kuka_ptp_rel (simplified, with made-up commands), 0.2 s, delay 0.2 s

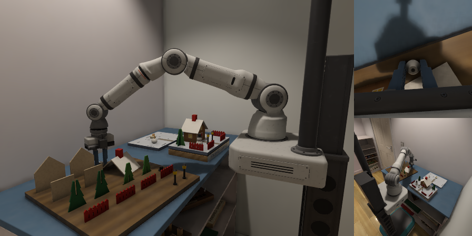R joints -26 64 63 0 52 49, 683 304 33, 0 0 -100, -39 -92 0, 25. Torso joints 601. Base. Camera -17 958 387, 45 -88 -17, -89 -45 0

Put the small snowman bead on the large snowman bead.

PTP_REL {A1 0.66, A2 -2.21, A3 1.85, A4 0.02, A5 0.37, A6 -0.43}
GRIP(19.6)
